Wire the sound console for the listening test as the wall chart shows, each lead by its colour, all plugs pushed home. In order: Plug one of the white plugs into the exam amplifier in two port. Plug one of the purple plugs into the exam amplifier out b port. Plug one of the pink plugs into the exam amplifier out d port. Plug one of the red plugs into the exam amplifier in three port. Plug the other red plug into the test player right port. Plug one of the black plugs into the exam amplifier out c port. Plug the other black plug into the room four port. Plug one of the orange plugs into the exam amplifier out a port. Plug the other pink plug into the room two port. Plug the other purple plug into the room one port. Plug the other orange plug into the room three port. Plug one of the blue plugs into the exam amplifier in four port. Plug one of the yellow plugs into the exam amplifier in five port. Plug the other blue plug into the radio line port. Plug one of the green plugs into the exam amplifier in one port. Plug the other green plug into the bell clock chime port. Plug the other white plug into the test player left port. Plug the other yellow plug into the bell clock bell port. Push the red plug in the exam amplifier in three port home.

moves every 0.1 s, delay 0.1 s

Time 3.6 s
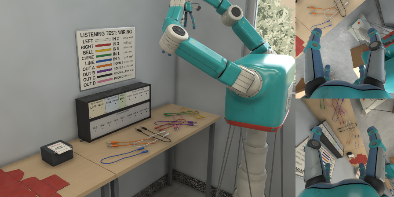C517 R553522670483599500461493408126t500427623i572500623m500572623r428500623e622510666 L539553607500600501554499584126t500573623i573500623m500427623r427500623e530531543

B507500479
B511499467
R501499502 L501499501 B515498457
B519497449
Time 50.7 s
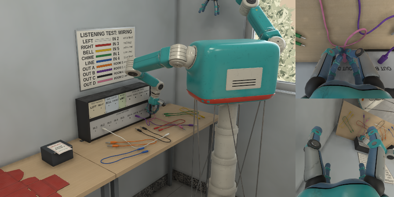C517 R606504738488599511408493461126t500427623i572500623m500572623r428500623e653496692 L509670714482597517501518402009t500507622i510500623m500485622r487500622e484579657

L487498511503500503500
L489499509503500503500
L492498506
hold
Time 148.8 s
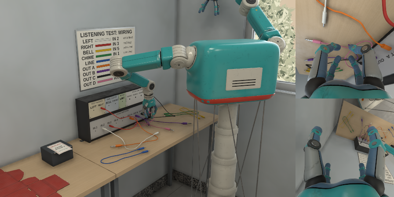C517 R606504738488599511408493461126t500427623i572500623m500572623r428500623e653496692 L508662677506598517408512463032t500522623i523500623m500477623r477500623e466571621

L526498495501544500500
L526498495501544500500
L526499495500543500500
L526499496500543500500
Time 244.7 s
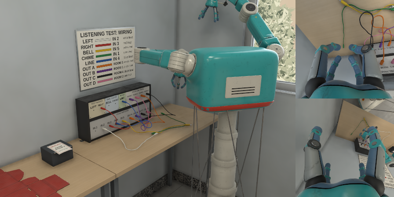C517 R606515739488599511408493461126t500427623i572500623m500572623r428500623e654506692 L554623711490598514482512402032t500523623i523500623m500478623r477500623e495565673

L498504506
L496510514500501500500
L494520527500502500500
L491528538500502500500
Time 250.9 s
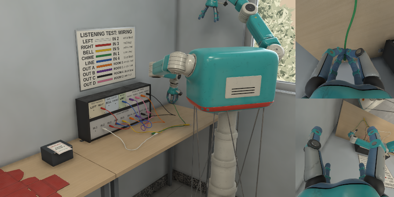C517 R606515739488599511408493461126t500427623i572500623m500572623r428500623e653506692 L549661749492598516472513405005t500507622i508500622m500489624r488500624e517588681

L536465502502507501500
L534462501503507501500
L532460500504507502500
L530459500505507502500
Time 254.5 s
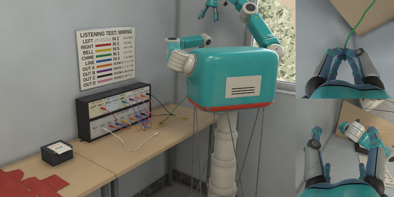C517 R606515739488599511408493461126t500427623i572500623m500572623r428500623e654506692 L595596753495590543438531428005t500507622i508500622m500489624r488500624e541553688

L483471492510500501500
L479466490511500501500
L479464489511500502500
L480464488510499502500
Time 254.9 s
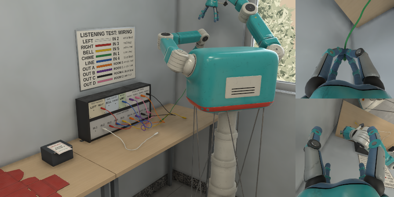C517 R606514739488599511408493461126t500427623i572500623m500572623r428500623e653506692 L588584750494583556437540434005t500507622i508500622m500489624r488500624e531546686

L482464485509499501500
L484464482508500501500
L486464479506500501500
L489465477503500501500e484479486
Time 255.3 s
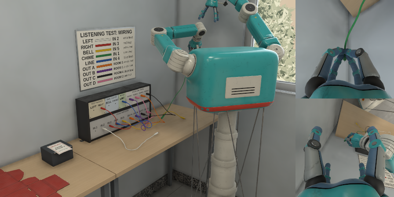C517 R606515739488599511408493461126t500427623i572500623m500572623r428500623e653506692 L580569744492574567436548439005t500507622i508500622m500489624r488500624e520539681

L491466475502500501500
L492466474
L492467473501500500500
L492468474502500500500
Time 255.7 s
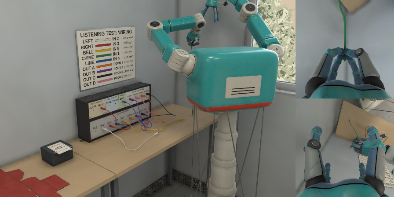C517 R606515739488599511408493461126t500427623i572500623m500572623r428500623e653506692 L576556735491572569436549441005t500507622i508500622m500489624r488500624e514530675

L493470477
L495477483
L497486489
L498493495
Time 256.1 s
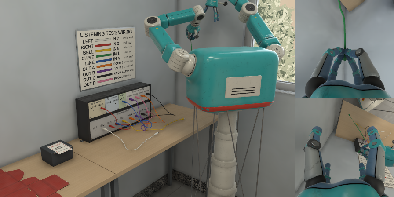C517 R606514738488599511408493461126t500427623i572500623m500572623r428500623e653506692 L573544725491571570436550442005t500507622i508500622m500489624r488500624e511524670

hold
hold
L501499499
L501499499501500500500
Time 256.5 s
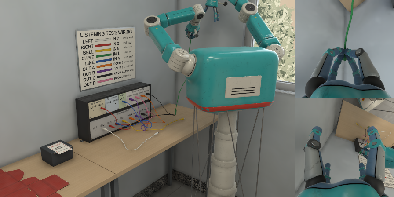C517 R606515739488599511408493461126t500427623i572500623m500572623r428500623e653506692 L572543724491571570436550441005t500507622i508500622m500489624r488500624e511523669

hold
hold
hold
hold
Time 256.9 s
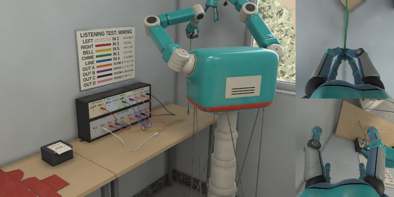C517 R606515739488599511408493461126t500427623i572500623m500572623r428500623e654506692 L573543724491570571436551442005t500507622i508500622m500489624r488500624e511523669

hold
hold
hold
hold
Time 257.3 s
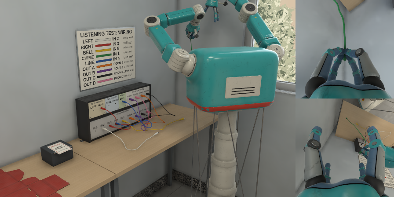C517 R606515739488599511408493461126t500427623i572500623m500572623r428500623e654506692 L573543724491570571436551442005t500507622i508500622m500489624r488500624e511523669

hold
hold
hold
hold
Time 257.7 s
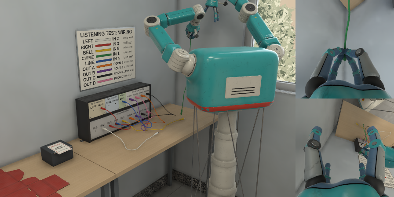C517 R606515739488599511408493461126t500427623i572500623m500572623r428500623e654506692 L573543724491570571436551442005t500507622i508500622m500489624r488500624e511523669

hold
hold
hold
hold
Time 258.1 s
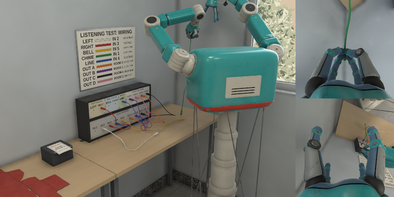C517 R606515739488599511408493461126t500427623i572500623m500572623r428500623e653506692 L573543724491570571436551442005t500507622i508500622m500489624r488500624e511523669

hold
hold
hold
hold
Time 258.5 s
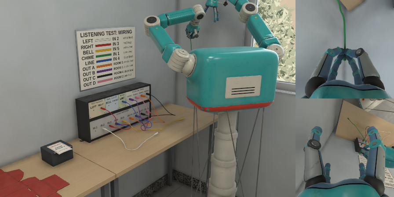C517 R606515739488599511408493461126t500427623i572500623m500572623r428500623e654506692 L573543724491570571436551442005t500507622i508500622m500489624r488500624e511523669

hold
hold
hold
hold
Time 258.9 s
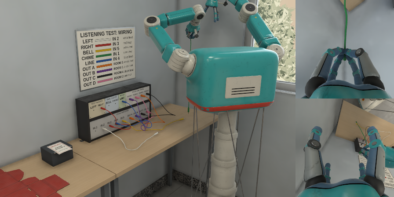C517 R606515739488599511408493461126t500427623i572500623m500572623r428500623e653506692 L573543724491570571436551442005t500507622i508500622m500489624r488500624e511523669

hold
hold
L504500495500499500500
L508503491499498500500
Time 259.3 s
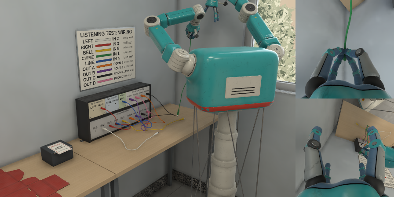C517 R606515739488599511408493461126t500427623i572500623m500572623r428500623e654506692 L573543724491570571436551442005t500507622i508500622m500489624r488500624e511523669

L515506486499497500500
L520511481498495500500
L518522479495494500500e517492502
L512533481492493499500e512493501
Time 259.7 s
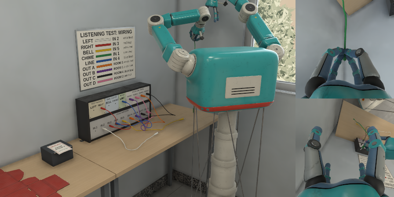C517 R606515739488599511408493461126t500427623i572500623m500572623r428500623e653506692 L579547718487572568440549437005t500507622i508500622m500489624r488500624e516522671

L504541484490492497500t500481487i472500477m500534473r534500474e505506506
L498547488488493496500t500482488i474500479m500532475r533500476e499519511
L494551492486493496500t500483488r532500476e494526513
L493550492486493496500e493527512
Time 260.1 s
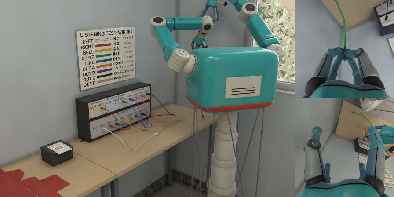C517 R606515738488599511408493461126t500427623i572500623m500572623r428500623e653506692 L581564712484581556448542425005t500507621i507500622m500489624r488500624e519524674

L493550491486494496500e491529511
L494550491487494495500e490531510
L493551491487493494500e489533508
L492551491487493494500e488534506
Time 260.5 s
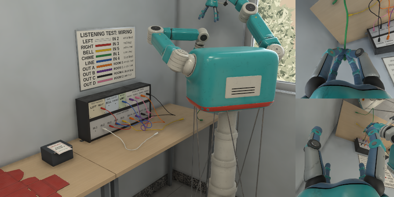C517 R606514739488599511408493461126t500427623i572500623m500572623r428500623e654506692 L578590708486593535460526412005t500507621i507500622m500489624r488500624e515537679

L489551489489493495500
L487552485490492495500
L484552480492490495500e481541497
L481551477493489496500e478542493
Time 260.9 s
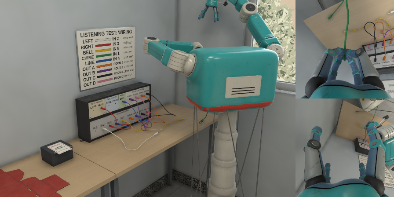C517 R606514739488599511408493461126t500427623i572500623m500572623r428500623e654506692 L573613702490598517473514405005t500507621i507500622m500489624r488500624e509552680

L480551475494489496500e477538489
L479551474495489496500
L479551473495489496500
L478551473495489496500
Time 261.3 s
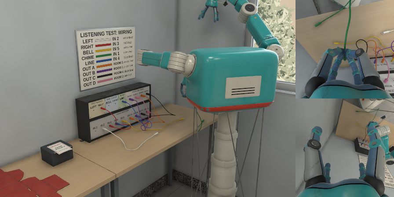C517 R606515739488599511408493461126t500427623i572500623m500572623r428500623e653506692 L565634692494599508488507401005t500507621i507500622m500489624r488500624e499569675

L476548470495490496500
L474544467496490496500
L471538463497490496500
L469534459497491496500
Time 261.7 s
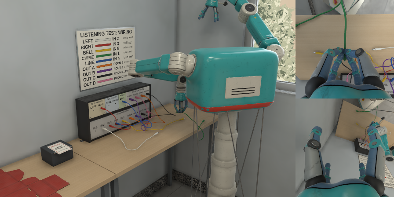C517 R606515739488599511408493461126t500427623i572500623m500572623r428500623e653506692 L553657677500600500506500400005t500507621i507500622m500489624r488500624e488583664

L467530456497492496500
L466527455498492497500e472503452
L463521455499492498500
L461514454499492498500
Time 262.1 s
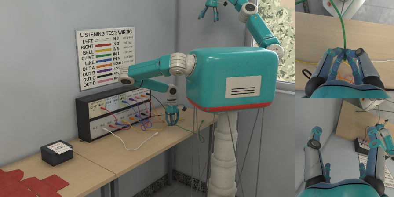C517 R606515739488599511408493461126t500427623i572500623m500572623r428500623e653506692 L541669660505600496517496402005t500507621i507500622m500489624r488500624e475588644

L459507453499492499500
L457502454500493500500
L457500454500493500500
L456499455500494500500
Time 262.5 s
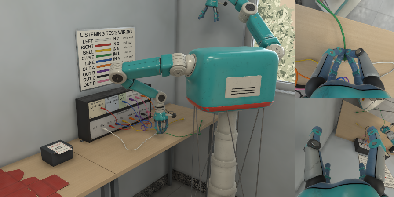C517 R606514739488599511408493461126t500427623i572500623m500572623r428500623e654506692 L521673637507600496530494405005t500507621i507500622m500489624r488500624e465579619

L453497458501496502500
L450496462502498504500
L448493467502502505500
L445491472503505507500
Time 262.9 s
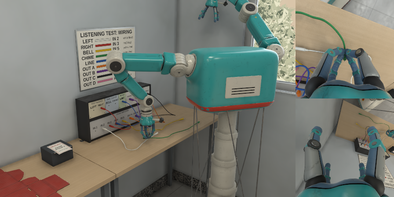C517 R606514738488599511408493461126t500427623i572500623m500572623r428500623e654506692 L501672620504600498534497406005t500507621i507500622m500489624r488500624e464562599

L444490475504506508500
L443490477505507508500
L441491485506508507500
L444493493506508505500
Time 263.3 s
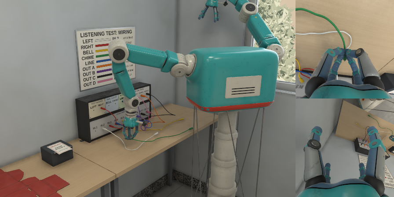C517 R606514738488599511408493461126t500427623i572500623m500572623r428500623e654506692 L476668610493600505525507403005t500507621i507500622m500489624r488500624e469548589

L461495500505506502500
L481498504503503500500
L490499506502501500500
L491499506502501500500
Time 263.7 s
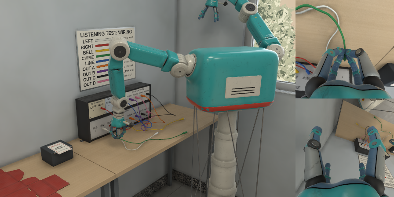C517 R606514738488599511408493461126t500427623i572500623m500572623r428500623e654506692 L461667610491599512517513402005t500507621i507500622m500489624r488500624e470544588

L491499505502502499500
L492499505
L491499505501501499500
L491499506502502499500
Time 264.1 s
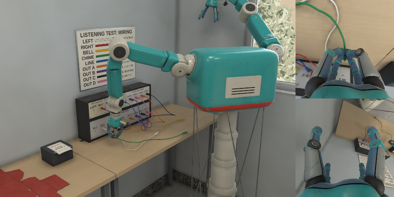C517 R606514738488599511408493461126t500427623i572500623m500572623r428500623e654506692 L458667612493599514515515402005t500507621i507500622m500489624r488500624e470545588

L490499506502502500500
L490499505502502500500
L490499504
L489499506501502499500
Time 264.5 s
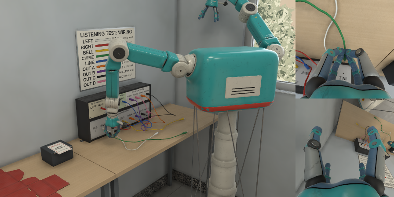C517 R606514738488599511408493461126t500427623i572500623m500572623r428500623e654506692 L454668615493598517513518402005t500507621i507500622m500489624r488500624e469546589

L487499509502503498500
L486500510503503497500
L485501511503503497500
L484501513503503498500
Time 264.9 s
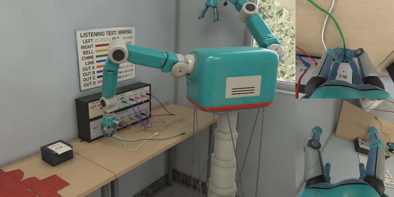C517 R606514739488599511408493461126t500427623i572500623m500572623r428500623e654506692 L449668619496598519510519402005t500507621i507500622m500489624r488500624e468548590

L485501513503503498500
L484502515502502499500
L484503515501501499500
L490502509
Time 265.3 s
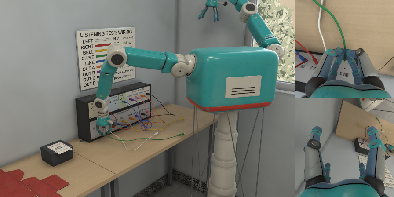C517 R606514738488599511408493461126t500427623i572500623m500572623r428500623e654506692 L442669624499597523507523403005t500507621i507500622m500489624r488500624e467553592

L497500502
hold
hold
L497500502
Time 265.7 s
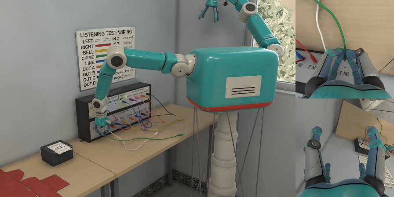C517 R606514738488599511408493461126t500427623i572500623m500572623r428500623e654506692 L440670627500597523507523403005t500507621i507500622m500489624r488500624e466555593

L495501504
L497501503
hold
hold
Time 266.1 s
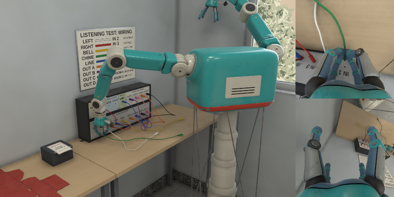C517 R606514739488599511408493461126t500427623i572500623m500572623r428500623e654506692 L438671628500597523507523403005t500507621i507500622m500489624r488500624e466556593

hold
L498498501501500501500
L496496502502500502500
L494495504502500502500
L492495506502500502500
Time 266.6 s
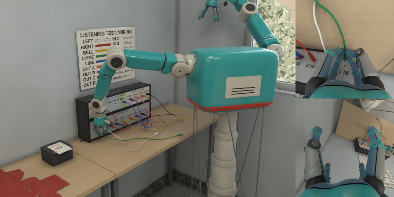C517 R606514739488599511408493461126t500427623i572500623m500572623r428500623e654506692 L437670628499597524507524403005t500507621i507500622m500489624r488500624e466556593

L492497507
L494498506
L495498505
L494499505t500481486i471500476m500535471r535500472
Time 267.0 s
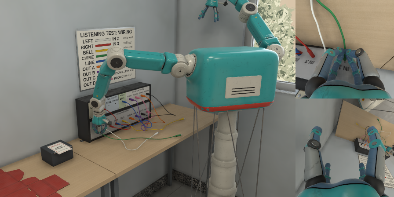C517 R606514738488599511408493461126t500427623i572500623m500572623r428500623e654506692 L435669631497597526507526404005t500507621i507500622m500489624r488500624e466556593

Lt500479483i468500471m500538466r538500467
Lt500477481i466500467m500540462r540500463
hold
hold
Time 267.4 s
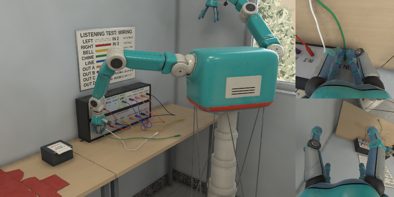C517 R606514738488599511408493461126t500427623i572500623m500572623r428500623e654506692 L434669631497597526506526404005t500507621i507500622m500489624r488500624e466557594

L497499503
L495499505
L493499507
L490499510
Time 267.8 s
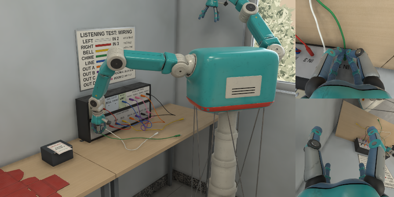C517 R607514738488599512408493461126t500427623i572500623m500572623r428500623e654506692 L433669632497597525507525404005t500507621i507500622m500489624r488500624e465557594

L489499511
L490499510
hold
hold
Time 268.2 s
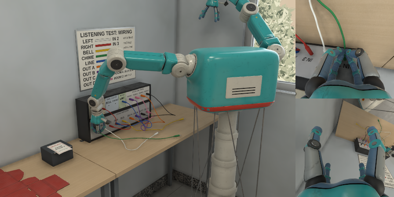C517 R607514738487599512408493461126t500427623i572500623m500572623r428500623e654506692 L432669632498597525507525403004t500507621i507500622m500489624r488500624e465559595

hold
L495499505501500501500t500479483i469500471m500537466r537500467
L499499500t500490492i482500486m500524482r524500483
L500499500t500503500i501500498m500504496r505500496
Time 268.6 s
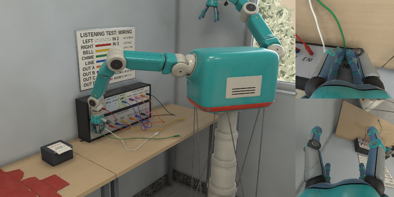C517 R607514738488599512408493461126t500427623i572500623m500572623r428500623e654506692 L432669632498597525506525403004t500506621i507500622m500489624r488500624e465558595

L500499500500500500500t500509502i508500501m500496499r497500499
Lt500510503i509500502m500495499r496500499
Lt500510503i509500502
Lt500504501i504500501
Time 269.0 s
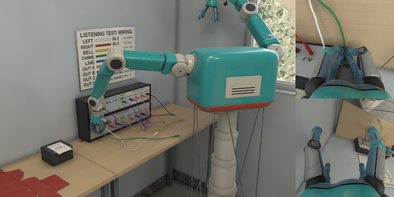C517 R606514738488599511408493461126t500427623i572500623m500572623r428500623e654506692 L432669633498597525506525403016t500515623i514500622m500486623r486500623e465558594

Lt500499500i501500500m500499500
L500498498t500501499i502500500m500498500r495500500
L502496497t500501500r494500501
L506493494
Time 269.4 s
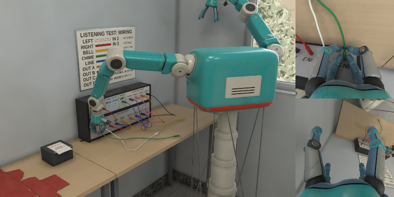C517 R606514739488599511408493461126t500427623i572500623m500572623r428500623e654506692 L432669632498597525506525403020t500517623i517500623m500483623r483500623e465558594

L511491489r498500500
L514491486r501500500
L517493484
L515496486
